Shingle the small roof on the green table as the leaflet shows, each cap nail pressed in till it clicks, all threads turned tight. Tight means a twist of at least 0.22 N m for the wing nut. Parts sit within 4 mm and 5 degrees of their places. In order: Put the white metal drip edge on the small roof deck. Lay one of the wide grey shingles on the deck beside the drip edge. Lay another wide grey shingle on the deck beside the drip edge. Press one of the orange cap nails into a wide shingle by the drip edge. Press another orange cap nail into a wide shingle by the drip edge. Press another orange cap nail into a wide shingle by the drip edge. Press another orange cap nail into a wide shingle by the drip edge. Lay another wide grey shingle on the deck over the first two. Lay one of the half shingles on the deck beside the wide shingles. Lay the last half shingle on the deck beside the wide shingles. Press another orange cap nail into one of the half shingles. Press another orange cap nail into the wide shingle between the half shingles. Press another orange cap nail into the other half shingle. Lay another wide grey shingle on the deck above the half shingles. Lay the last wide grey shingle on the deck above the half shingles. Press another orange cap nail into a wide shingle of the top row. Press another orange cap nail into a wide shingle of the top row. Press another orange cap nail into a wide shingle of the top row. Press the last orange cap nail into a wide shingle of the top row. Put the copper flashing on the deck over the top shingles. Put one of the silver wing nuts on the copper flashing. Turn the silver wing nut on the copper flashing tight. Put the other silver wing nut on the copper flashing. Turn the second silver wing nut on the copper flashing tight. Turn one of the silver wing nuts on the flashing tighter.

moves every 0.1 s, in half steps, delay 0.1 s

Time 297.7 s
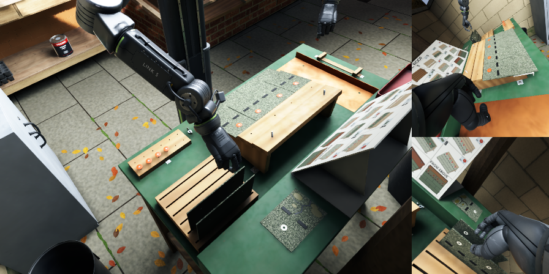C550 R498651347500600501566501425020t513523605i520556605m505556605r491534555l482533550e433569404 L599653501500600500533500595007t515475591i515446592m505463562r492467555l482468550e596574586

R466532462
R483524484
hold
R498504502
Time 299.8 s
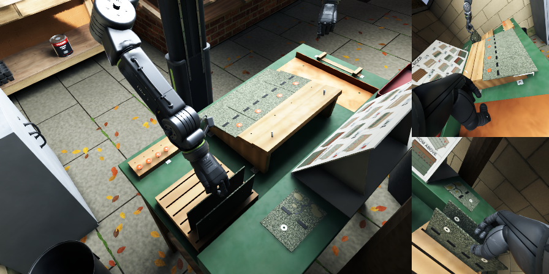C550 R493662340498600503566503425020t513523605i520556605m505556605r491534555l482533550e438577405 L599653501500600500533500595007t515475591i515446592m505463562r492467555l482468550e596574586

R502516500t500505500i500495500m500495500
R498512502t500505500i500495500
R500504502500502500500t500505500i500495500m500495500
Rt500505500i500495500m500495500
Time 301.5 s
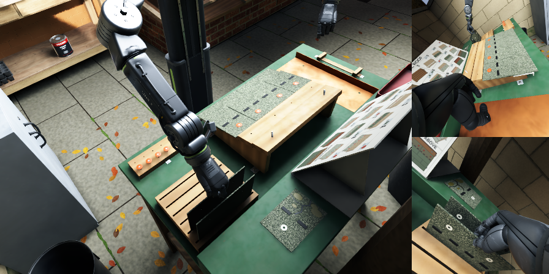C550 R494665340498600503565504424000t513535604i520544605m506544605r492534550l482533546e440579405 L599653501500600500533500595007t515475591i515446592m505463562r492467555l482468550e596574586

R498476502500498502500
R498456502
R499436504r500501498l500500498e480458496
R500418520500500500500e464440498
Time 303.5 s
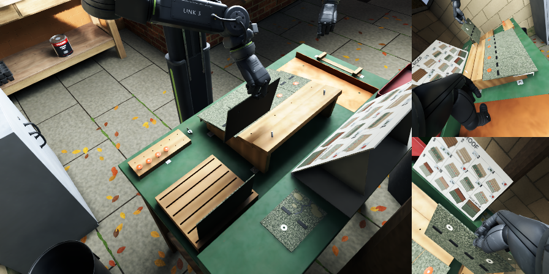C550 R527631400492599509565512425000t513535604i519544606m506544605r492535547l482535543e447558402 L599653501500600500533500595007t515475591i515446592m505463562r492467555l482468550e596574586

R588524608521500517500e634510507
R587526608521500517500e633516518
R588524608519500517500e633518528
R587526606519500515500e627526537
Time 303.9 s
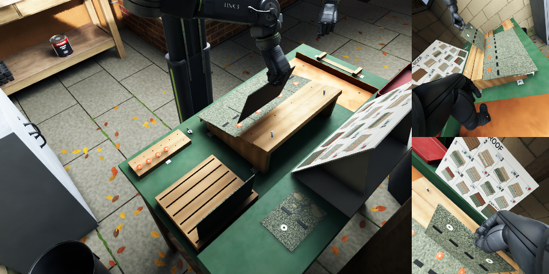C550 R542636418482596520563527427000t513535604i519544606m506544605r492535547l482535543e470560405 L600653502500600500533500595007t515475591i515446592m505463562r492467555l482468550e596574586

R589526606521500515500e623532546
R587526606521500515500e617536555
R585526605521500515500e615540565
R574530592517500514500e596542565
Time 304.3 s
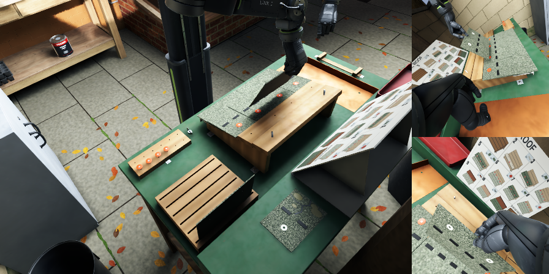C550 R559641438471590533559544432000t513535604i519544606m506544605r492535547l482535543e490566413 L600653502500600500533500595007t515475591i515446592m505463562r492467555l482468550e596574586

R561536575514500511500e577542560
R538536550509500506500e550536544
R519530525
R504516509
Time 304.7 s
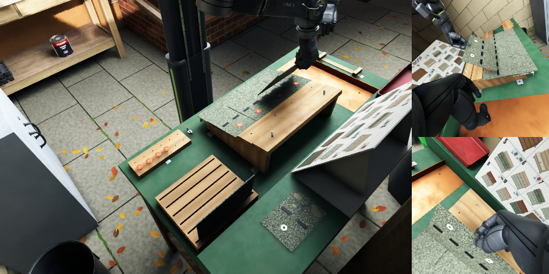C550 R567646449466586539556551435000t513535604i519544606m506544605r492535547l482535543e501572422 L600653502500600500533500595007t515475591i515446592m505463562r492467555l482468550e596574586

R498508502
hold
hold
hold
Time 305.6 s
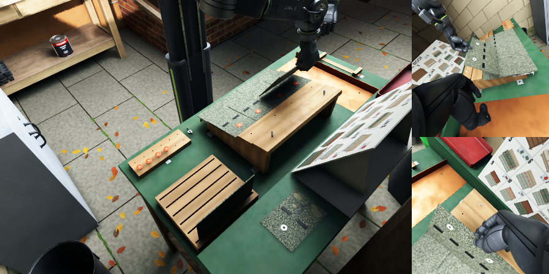C550 R568648449467586539556551435000t513535604i519544606m506544605r492535547l482535543e501573422 L600653502500600500533500595007t515475591i515446592m505463562r492467555l482468550e596574586

hold
hold
R498500500502500500500
R501502496
R504506493504498501500
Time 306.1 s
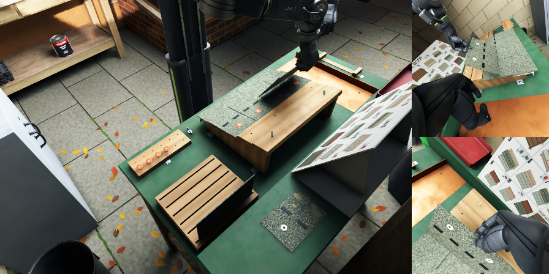C550 R568648449466586539556551435000t513535604i519544606m506544605r492535547l482535543e501573422 L600653502500600500533500595007t515475591i515446592m505463562r492467555l482468550e596574586

R507508489504498499500
R506510491
R506506493502500498500
hold
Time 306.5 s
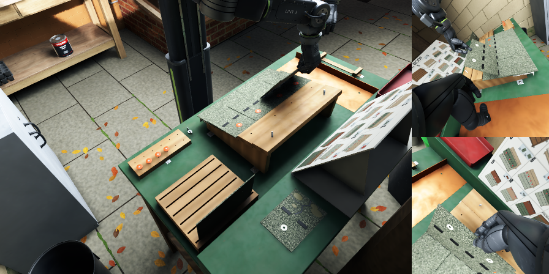C550 R569650447466585541557553437000t513535604i519544606m506544605r492535547l482535543e501575423 L600653502500600500533500595007t515475591i515446592m505463562r492467555l482468550e596574586

hold
hold
R501504496t505530483i496484492m498486492r499501499
R507508489t503523489i498488494m499490494
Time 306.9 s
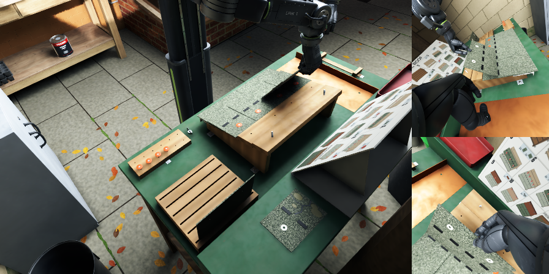C550 R570650447466585541557553437000t513535604i521544605m506544605r491536547l482535543e501575423 L600653502500600500533500595007t515475591i515446592m505463562r492467555l482468550e596574586

R513518480t502518492i498491496m499492496
R518526473t501515494i497494497m498493496
R523536470t500512495i497495498m497493497
R525542469t500510497m498495498
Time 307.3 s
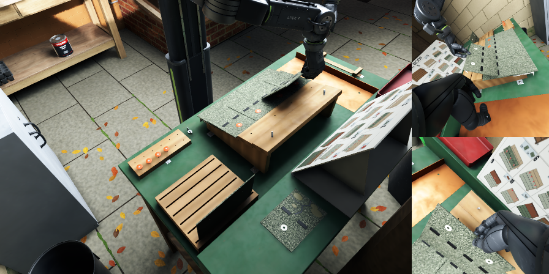C550 R573654443466585541557553437000t514535604i521545606m506545605r491536547l482535543e504579426 L600653502500600500533500595007t515475591i515446592m505463562r492467555l482468550e596574586

R525548469t500508497i498494498m499496498e522550546
R523550470t500507498i498494498e523554552
R518552475t501506498i498495498e522554556
R513550478r500500501e524548559
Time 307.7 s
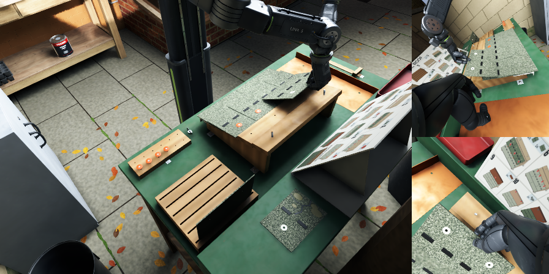C550 R578664437466584541557554437000t513534604i521546606m505546606r491536547l482535543e507587434 L600653502500600500533500595007t515475591i515446592m505463562r492467555l482468550e596574586

R507542485t501505498l500500501e521536554
R504530491t500504499i499495499m500496499e517526543
R499516496t500502500i500498500m500499500r500500499e510514527
Rt500499500i500499500m500500499l500500499e505506513
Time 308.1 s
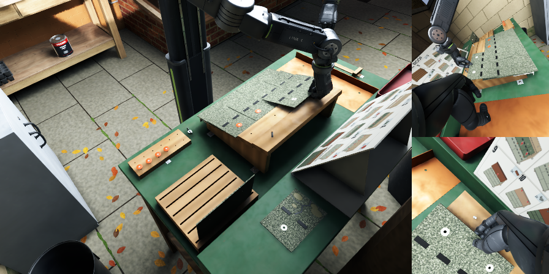C550 R580668436466584541557554437001t513534604i522548607m505547607r491536548l481535544e510592441 L600653502500600500533500595007t515475591i515446592m505463562r492467555l482468550e596574586

Rt500499500i499500499m500501499
R496500501t500498500i499501499m500502499
Rt500497500m500503500
Rt500496500i500502499m500504500
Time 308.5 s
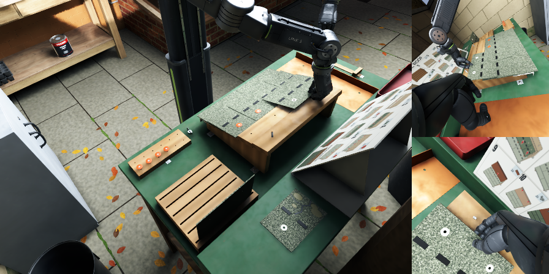C550 R580669436466585541557553437004t513532604i521550606m505548606r491536547l481535542e510592441 L599653502500600500533500595007t515475591i515446592m505463562r492467555l482468550e596574586

Rt500496500m500505500
Rt500497500
Rt500498500m500506501
Rm500507502
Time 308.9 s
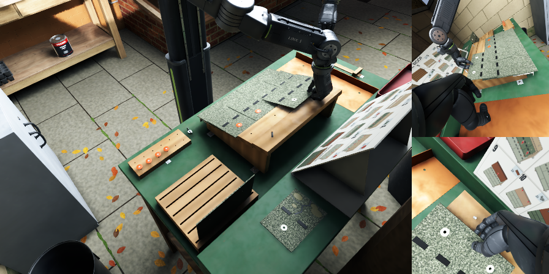C550 R580669436466585541557553437008t513528604i521551605m505547604r491536547l481535542e510592442 L599653502500600500533500595007t515475591i515446592m505463562r492467555l482468550e596574586

R496500501493500496500t500501500m499508502
R496498501488500491500m499509503
R496498501479502485500
R496498499475502482500m500509503
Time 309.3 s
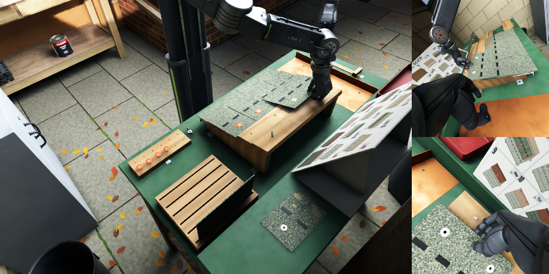C550 R580669436471590533559544433009t513529604i521551605m504551605r491536547l481535542e508592437 L600653502500600500533500595007t515475591i515446592m505463562r492467555l482468550e596574586

R499498494481502485500
R505496489490500490500
R504498493497500495500m501506502
R498500500m501505502
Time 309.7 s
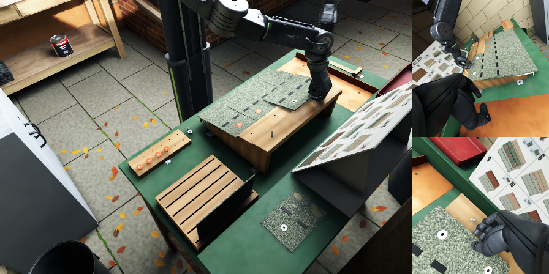C550 R581669434476593527561536430010t513529604i521552605m504553606r491536547l481535542e506591434 L599653502500600500533500595007t515475591i515446592m505463562r492467555l482468550e596574586

R488504510
R480506514m501504501
R480508516500500500500m500503501
R482508516
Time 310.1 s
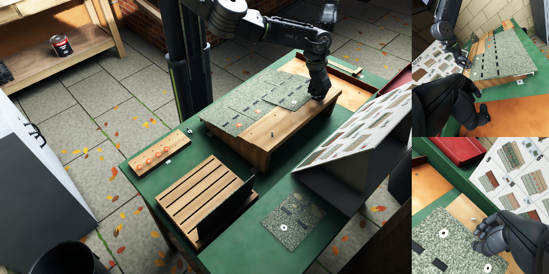C550 R579669436477594527561535429011t513529604i521551605m505553606r491536547l481535542e504592433 L600653502500600500533500595007t515475591i515446592m505463562r492467555l482468550e596574586

R485506513m500502502
R487504511i500500501m500502502
R490502508m500502502
R490494506m500502501
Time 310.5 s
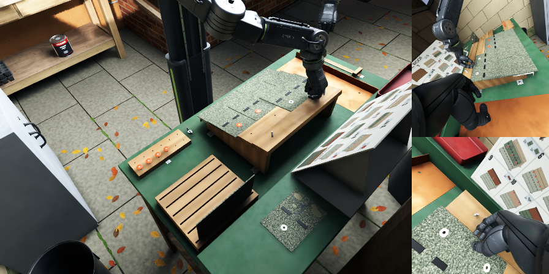C550 R578669438477593527561536429010t513529604i521552606m505552606r491536547l481535542e503592432 L600653502500600500533500595007t515475591i515446592m505463562r492467555l482468550e596574586

R491470504
R490446506
R490434506i499500499m500497499r500500501l500500501
R490438510i499499499r500499505l501498505
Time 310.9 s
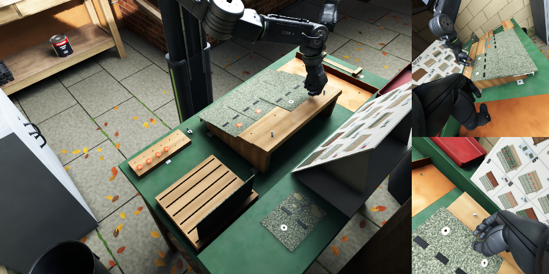C550 R577663439477593527561536429011t513529604i521551606m505554607r491536547l481535543e501589428 L600653502500600500533500595007t515475591i515446592m505463562r492467555l482468550e596574586

R490458506m500496498r500499504l501499503
Rt500499500r500499506l501499505
Rr500499504
Rr500499504l500499503
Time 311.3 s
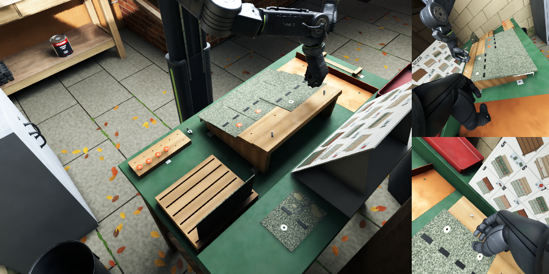C550 R576658439477593527561536429009t513529604i520551605m505550605r491534553l482533548e500586426 L600653502500600500533500595007t515475591i515446592m505463562r492467555l482468550e596574586

Rr500500502l500499502
Rr500500501l500500501
R496492501t500495500i500505500m501506500
R494478499
R487464487498500498500
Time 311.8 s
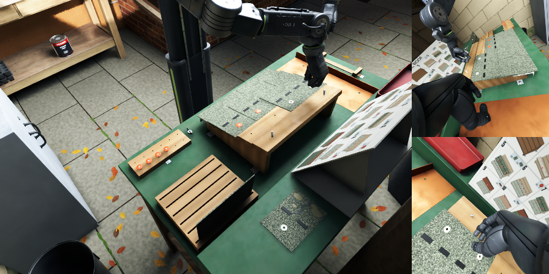C550 R576657439476593527561536430014t513526604i520553605m505553605r491534555l482533550e500586426 L600653502500600500533500595007t515475591i515446592m505463562r492467555l482468550e596574586

R473456467497500497500
R455460443495500495500
R436472418493500494500
R424484401492500492500e417482440
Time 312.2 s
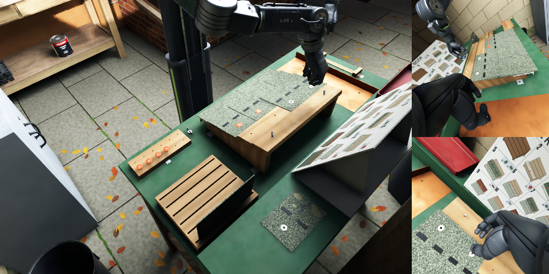C550 R572651433478594525562533429020t513524604i520555605m506556605r491534555l482533550e492582418 L600653502500600500533500595007t515475591i515446592m505463562r492467555l482468550e596574586

R418490391492500492500e410480443
R416494391490500492500e409484451
R416494391490500492500e407482457
R416494391490500492500e407486465
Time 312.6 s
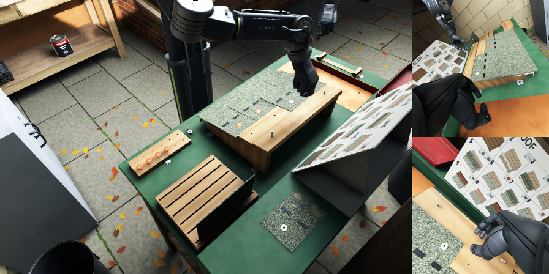C550 R557649412484597519564525427020t513524604i520556605m506556605r491534555l482533550e476579409 L599653502500600500533500595007t515475591i515446592m505463562r492467555l482468550e596574586

R416494391492500492500
R414496390491500494500
R414496389489500493500
R414496389490500492500
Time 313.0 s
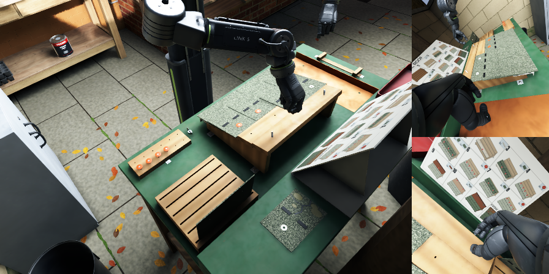C550 R545649396488598514565519426020t513524604i520556605m506556605r491534555l482533550e460577404 L600653502500600500533500595007t515475591i515446592m505463562r492467555l482468550e596574586

R416494391490500492500e422490493
R416496391490500492500e427484496
R416494391490500492500
R416494391490500492500
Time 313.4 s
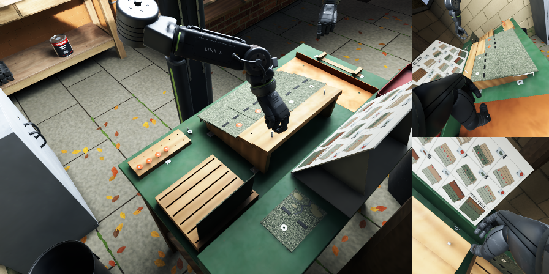C550 R530648374493599508566510425020t513524604i520556605m506556605r491534555l482533550e447575403 L599653502500600500533500595007t515475591i515446592m505463562r492467555l482468550e596574586

R416496391488500491500
R416498391490502492500
R416502391492502492500
R415508393493500494500e483502504
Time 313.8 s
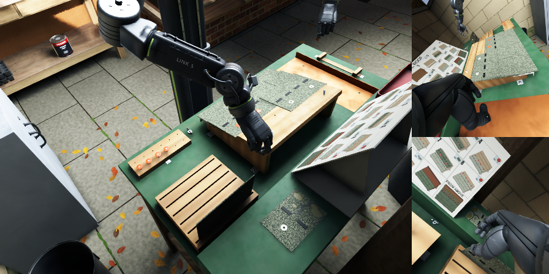C550 R518648358498600503566504425020t513524604i520556605m506556605r491534555l482533550e439575404 L599653501500600500533500595007t515475591i515446592m505463562r492467555l482468550e596574586

R413518394495500497500e497510503
R419528404e514520501
R430534419
R448536441
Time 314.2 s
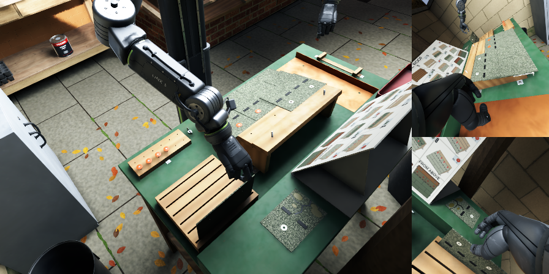C550 R504651340500600501566501425020t513524604i520556605m506556605r491534555l482533550e440578404 L599653501500600500533500595007t515475591i515446592m505463562r492467555l482468550e596574586

R467532466
R483524484
hold
R498504502
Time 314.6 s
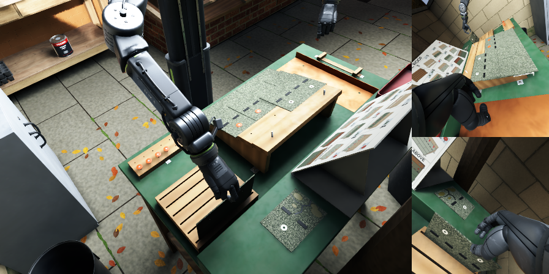C550 R499656333500600501566501425020t513524604i520556605m506556605r491534555l482533550e443582405 L599653501500600500533500595007t515475591i515446592m505463562r492467555l482468550e596574586

hold
R499500504
hold
hold
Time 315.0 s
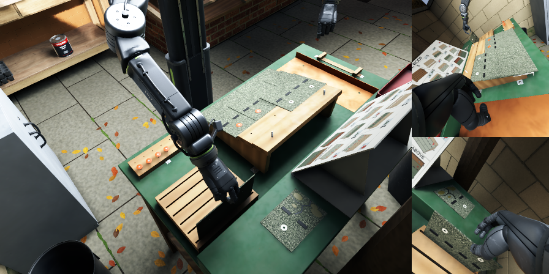C550 R499657333500600500566500425020t513524604i520556605m506556605r491534555l482533550e443582405 L599653501500600500533500595007t515475591i515446592m505463562r492467555l482468550e596574586

hold
hold
R501498504
hold
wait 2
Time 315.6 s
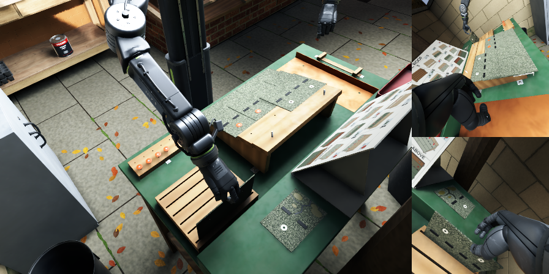C550 R499657334500600500566500425020t513524604i520556605m506556605r491534555l482533550e443582405 L599653501500600500533500595007t515475591i515446592m505463562r492467555l482468550e596574586

R500504502
R500512500502500500500
R502524498503500503500
R504532499505500505500
R504532499505500505500
